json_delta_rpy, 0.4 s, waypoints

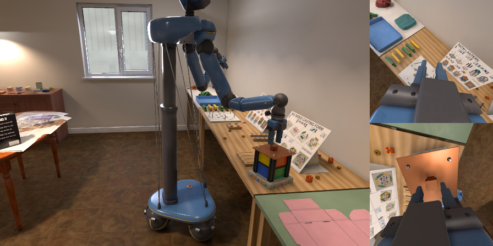R 353 -661 1029, 0 0 -100, -96 -27 0, 46. L 482 447 1315, 66 38 -65, 50 -87 0, 26. Base. Camera -366 -1728 1523, 20 93 -31, 98 -21 1

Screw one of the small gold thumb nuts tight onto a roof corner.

{"right": {"position": {"x": 14.9, "y": 157.3, "z": -5.0}, "rotation": {"roll": -1.3, "pitch": -0.7, "yaw": 23.3}, "grip": 0.45}, "left": {"position": {"x": -0.1, "y": 0.4, "z": -0.1}}, "base": {"forward": -0.1, "left": 0.1, "turn_left": 0.0}}
